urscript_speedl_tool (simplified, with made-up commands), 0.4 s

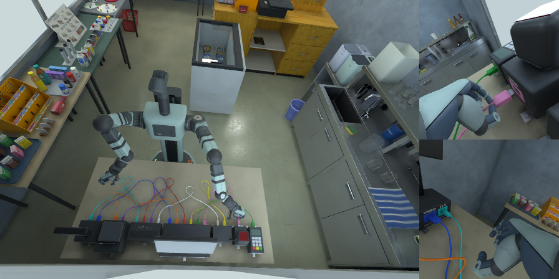R -489 1205 414, 0 91 -42, -100 1 0, 21, tips 14 16 90, 14 64 91, 5 36 63, -8 33 56. L 347 1299 255, 3 93 -36, -100 0 -7, 0, tips 15 -29 90, 16 -44 92, 6 -37 54, -8 -36 48. Base. Camera 1336, 10 83 55, 99 -12 0

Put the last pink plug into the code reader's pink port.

right: speedl(in_tool([0.000, 0.000, 0.000, 0.00, 0.00, 0.00]), a=5)
right: rq_move(187)
right: set_thumb([0.000, 0.000, 0.000])
right: set_index([0.000, 0.000, 0.000])
right: set_middle([0.000, 0.000, 0.000])
right: set_ring([0.000, 0.000, 0.000])
left: speedl(in_tool([0.023, 0.002, 0.006, -0.01, 0.01, 0.00]), a=5)
left: rq_move(255)
left: set_thumb([0.000, 0.000, 0.000])
left: set_index([0.000, 0.000, 0.000])
left: set_middle([0.000, 0.000, 0.000])
left: set_ring([0.000, 0.000, 0.000])
set_base([0.000, 0.000, 0.000])
